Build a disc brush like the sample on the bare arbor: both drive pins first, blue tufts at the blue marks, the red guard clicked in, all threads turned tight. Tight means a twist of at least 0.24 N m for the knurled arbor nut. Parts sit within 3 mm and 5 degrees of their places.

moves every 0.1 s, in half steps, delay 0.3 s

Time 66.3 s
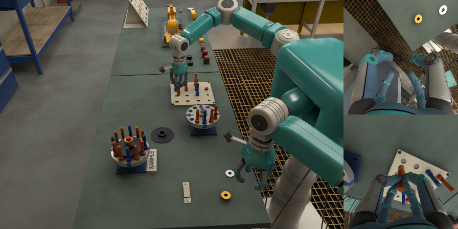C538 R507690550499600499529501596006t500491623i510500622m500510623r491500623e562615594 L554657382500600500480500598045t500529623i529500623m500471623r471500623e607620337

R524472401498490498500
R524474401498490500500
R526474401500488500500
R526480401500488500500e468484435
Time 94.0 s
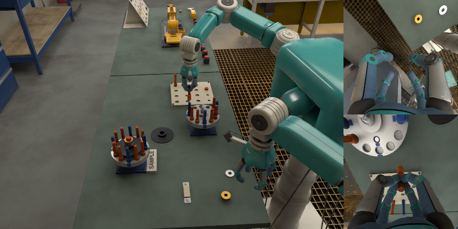C538 R517682531500600499432501573005t500492623i509500623m500510623r490500622e559613589 L554657382500600500480500598045t500529623i529500623m500471623r471500623e607620337

R501520466498502500500
R502516488
R504504498500500500500
hold
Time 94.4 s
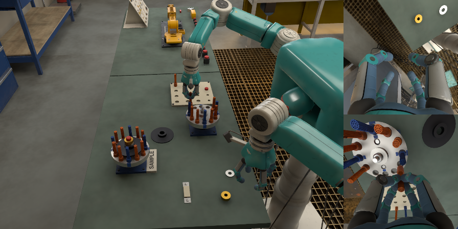C538 R518683517500600499433501575005t500492623i509500623m500510623r490500622e552612580 L554657382500600500480500598045t500529623i529500623m500471623r471500623e607620337

hold
R500498500
R500502498502500504500
R502504496504500506500
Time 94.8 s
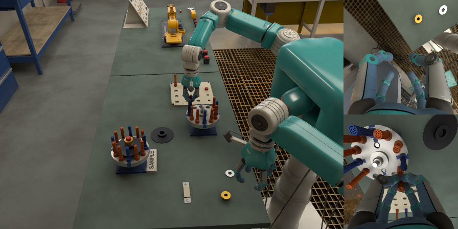C538 R518684516500600499434501575005t500492623i509500623m500510623r490500622e551614579 L554657382500600500480500598045t500529623i529500623m500471623r471500623e607620337

R502506498504500504500
R500506500
R502506500
R502506500t500512493i483500490m500480488r517500490
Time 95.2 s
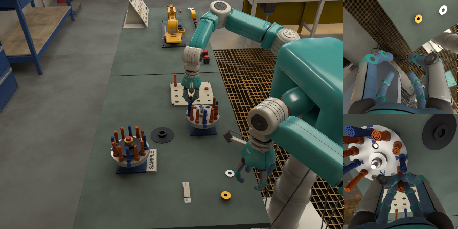C538 R518686516497600501434497575005t500492623i509500623m500510623r490500622e551614578 L554657382500600500480500598045t500529623i529500623m500471623r471500623e607620337

R502506500t500504498i494500497m500493497r506500497
R502506500t500499500i501500500m500501500r499500500
Rt500498500i502500500m500502500r498500500
Rt500497499i503500499m500503499r497500499
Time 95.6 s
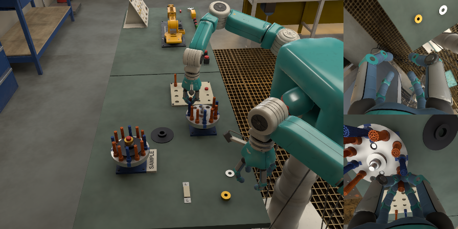C538 R518688515498600501434497575006t500491623i509500623m500511624r490500623e550615578 L554657382500600500480500598045t500529623i529500623m500471623r471500623e607620337

Rt500497499i503500499m500503499r497500499
Rt500497500m500503500r497500500
Ri503500500r499500500
R500494500t500498501i502500501r499500501
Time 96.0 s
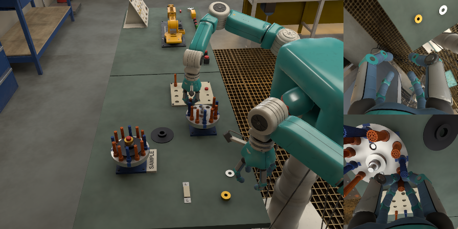C538 R518688515497600501434497575012t500488622i512500622m500514623r487500622e550615578 L554657382500600500480500598045t500529623i529500623m500471623r471500623e607620337

R500476500
R502452502
R504426512500502500500t500499500
R505414528t500498500i502500500m500502500r498500500
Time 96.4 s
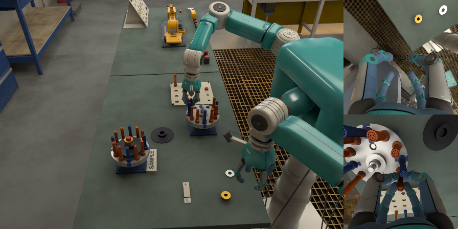C538 R518687515498600501434497575017t500485623i515500623m500515623r485500623e550614578 L554657382500600500480500598045t500529623i529500623m500471623r471500623e607620337

R510442558500506498500e540472546
R515484591498510498500e552490564
R516512603498510500500e559504572
R516526605500510500500
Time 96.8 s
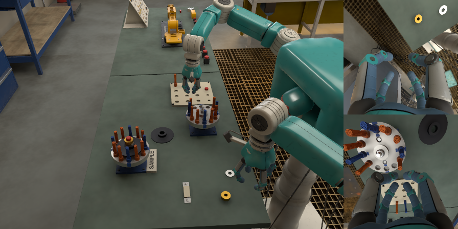C538 R518672520497600501435497576019t500484623i516500623m500516623r484500623e554609581 L554657382500600500480500598045t500529623i529500623m500471623r471500623e607620337

R516530603500510498500
R516530601500510498500
R516530603500510500500
R516530603500510500500
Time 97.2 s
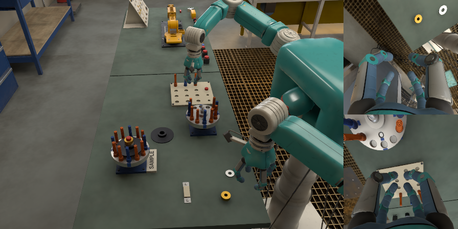C538 R522677545498600500442499581021t500483623i517500623m500517623r483500623e570610599 L554657382500600500480500598045t500529623i529500623m500471623r471500623e607620337

R514530603498510500500
R514530603498510498500
R516530603500510498500
R516532599500510500500
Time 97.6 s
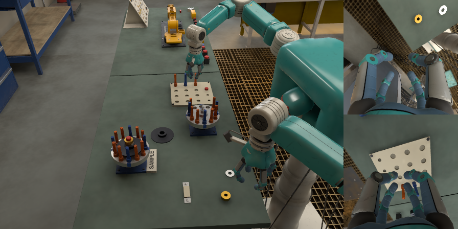C538 R524683565499600500447499585021t500483623i517500623m500517623r483500623e580612607 L554657382500600500480500598045t500529623i529500623m500471623r471500623e607620337

R513542591500508500500
R511554574500506500500
R506556542500504500500
R504546512
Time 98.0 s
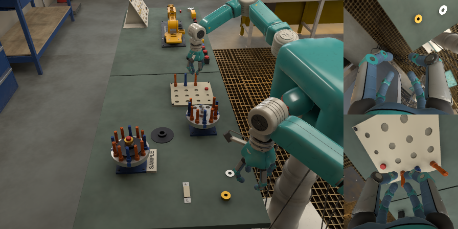C538 R527691587500600499454501589021t500483623i517500623m500517623r483500623e591613612 L554657382500600500480500598045t500529623i529500623m500471623r471500623e607620337

R502526500
hold
hold
hold
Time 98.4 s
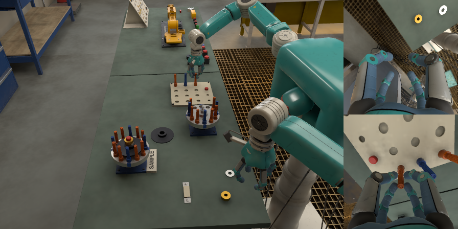C538 R528703595500600499456501590021t500483623i517500623m500517623r483500623e591615613 L554657382500600500480500598045t500529623i529500623m500471623r471500623e607620337

R500498500t500506500i495500500m500494500r505500500
R500500500
Rt500506500i495500500m500494500r505500500
Rt500506500i495500500m500494500r505500500
Rt500506500i495500500m500494499r505500500
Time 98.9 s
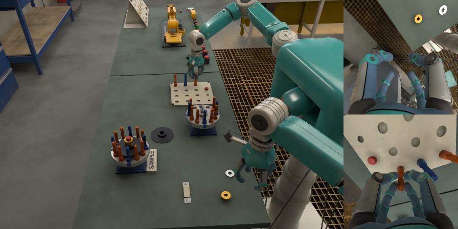C538 R528703595500600499456501590013t500487623i514500623m500514624r485500623e590616613 L554657382500600500480500598045t500529623i529500623m500471623r471500623e607620337

R502494500t500500499i494500500m500499499r505500500
R502478498t500505497i495500497m500492496r505500497
R502458488t500512493i486500491m500483490r514500491
R506448456500504500500t500518490i478500485m500475484r522500485
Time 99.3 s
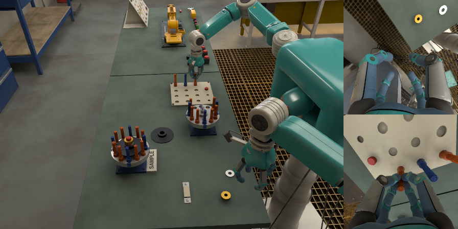C538 R528703595500600499456501590009t500490625i511500624m500512625r489500624e591616613 L554657382500600500480500598045t500529623i529500623m500471623r471500623e607620337

R511450424500508500500t500518488i477500483m500473482r524500483
R513462408500510500500i477500484r523500484
R514472400500512500500t500517489e476490489
R514478396500512500500m500474483
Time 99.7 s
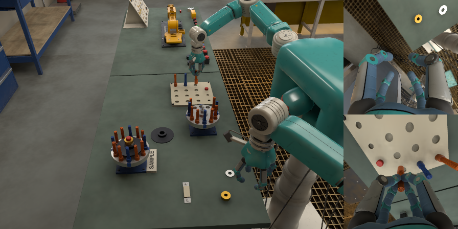C538 R530694586500600499459501591005t500492623i509500623m500511624r490500623e592613613 L554657382500600500480500598045t500529623i529500623m500471623r471500623e607620337

R514478396500512500500
R516480397500510500500
R514478396500510500500
R514478396500512500500e437492460
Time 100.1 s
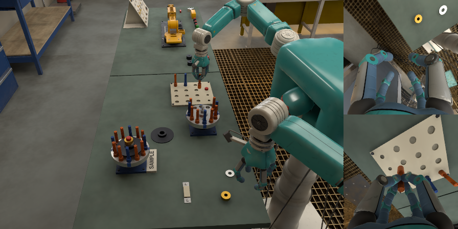C538 R533689563500600499467500594005t500492623i509500623m500510624r490500623e585612609 L554657382500600500480500598045t500529623i529500623m500471623r471500623e607620337

R514480396498512500500e436490452
R514482396498512500500e436490448
R516484403500510498500
R513494424500508500500
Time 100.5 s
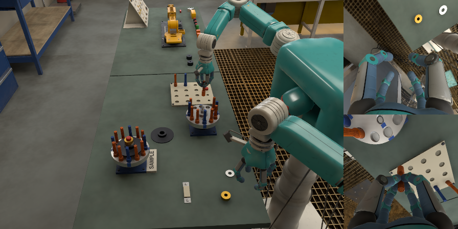C538 R535685543500600500474500597005t500492623i509500623m500510624r490500623e575611604 L554657382500600500480500598045t500529623i529500623m500471623r471500623e607620337

R508506450500506500500
R505506476
hold
R502498500498500500500
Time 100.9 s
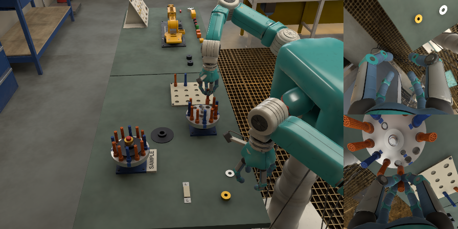C538 R538683524500600500481500598005t500492623i509500623m500510624r490500623e562610592 L554657382500600500480500598045t500529623i529500623m500471623r471500623e607620337

hold
hold
R500502500502500502500
R500506498504500502500
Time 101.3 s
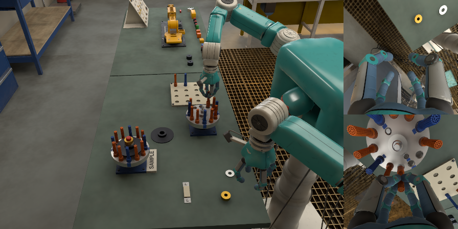C538 R538684522501600499481501598005t500492623i509500623m500510624r490500623e560611589 L554657382500600500480500598045t500529623i529500623m500471623r471500623e607620337

R502508498
R502508500
R502506500
R502506500t500513493i483500489m500480488r518500489
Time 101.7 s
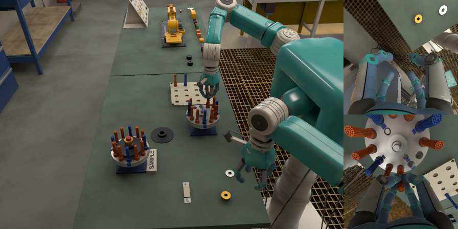C538 R538686522500600501481499598005t500492623i509500623m500510624r490500623e558611588 L554657382500600500480500598045t500529623i529500623m500471623r471500623e607620337

R500508500t500504498i494500497m500493497r506500497
R500508500t500499500i501500500m500501500r499500500
Rt500498500i502500500m500502500r498500500
Rt500497499i503500499m500503499r497500499
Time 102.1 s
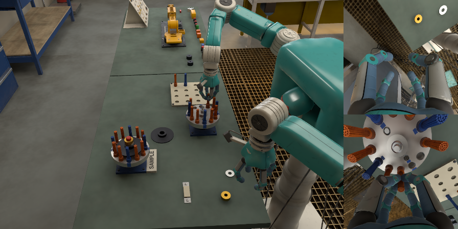C538 R538688522500600501481499598006t500491623i510500623m500511624r490500623e558612588 L554657382500600500480500598045t500529623i529500623m500471623r471500623e607620337

Rt500496499i504500499m500504499r496500499
Rt500495500i504500500r496500500
Rt500497500r498500501
R502494500m500501500
